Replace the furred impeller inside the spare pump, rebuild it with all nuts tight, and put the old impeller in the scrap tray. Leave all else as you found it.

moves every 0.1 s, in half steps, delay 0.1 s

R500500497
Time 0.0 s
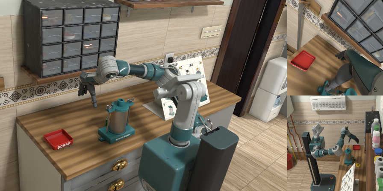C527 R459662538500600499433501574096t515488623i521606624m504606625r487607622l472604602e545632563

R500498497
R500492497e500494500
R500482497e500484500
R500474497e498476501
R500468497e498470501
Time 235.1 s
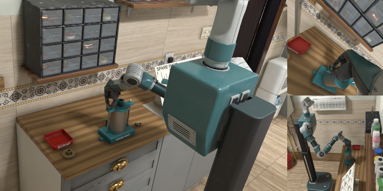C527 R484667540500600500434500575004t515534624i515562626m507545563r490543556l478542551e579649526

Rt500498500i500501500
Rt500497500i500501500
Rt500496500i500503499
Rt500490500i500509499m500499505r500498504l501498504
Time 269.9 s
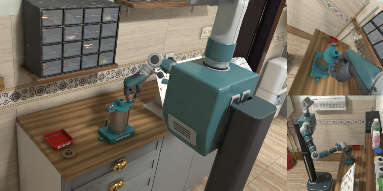C527 R507668560500600499405500469004t512531624i517557625m506544564r490541557l478541552e602632539

R500498500503554500500m500501499r500502499
R500498500500548500500
R502498499500544500500
R502498499501542502500
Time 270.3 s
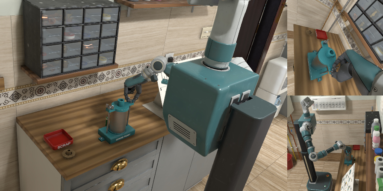C527 R506668560500600500400500507004t512532624i517557625m506545563r490543556l478542551e607634536

R502498499503542500500t507516495
R504498499502542499500
R504498499500542500500
R503498497500540500500t508515495
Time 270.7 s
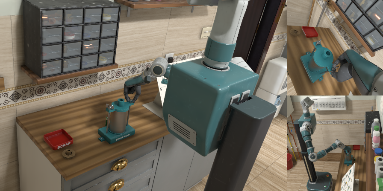C527 R506668561500600500406500535004t513532624i517558626m506545563r490543556l478542551e608637534

R503498497502540499500
R504498499502542499500
R503498497502540499500
R504498499502532499500
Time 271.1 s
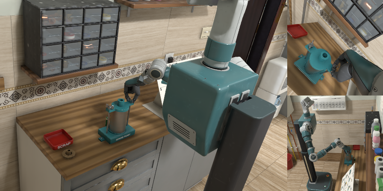C527 R506668561499600500419500559004t512532623i517558626m506545563r490543556l478542551e606640531

R503498497500522497500t509515496
R505498496499516498500
R505498496500514500500
R505498496502514499500
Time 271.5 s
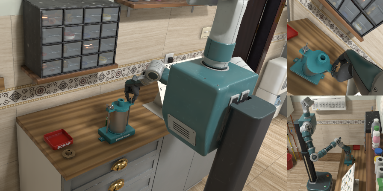C527 R506668561500600500430500572004t513532624i517558626m506545563r490543556l478542551e603643530

R505498496500514497500t510515495
R503498497500514497500
R506498498499516498500
R505498496502516499500
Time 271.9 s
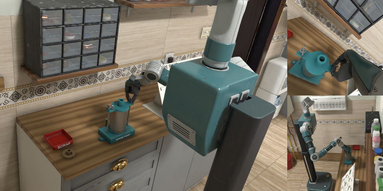C527 R506668561500600500437500578004t513533624i517559626m506545563r490543556l478542551e601644529

R505498496502514499500
R505498496500514497500t511515495
R505498496499516498500
R505498496499526498500
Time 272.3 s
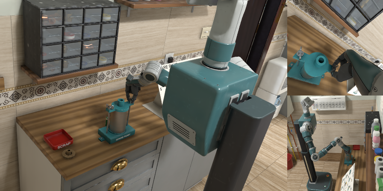C527 R506668561500600501445499583005t513533624i517559626m506545563r490543556l478542551e599646528

R502498493500534500500
R500498494500540497500
R502498493499540498500
R502498493499532498500
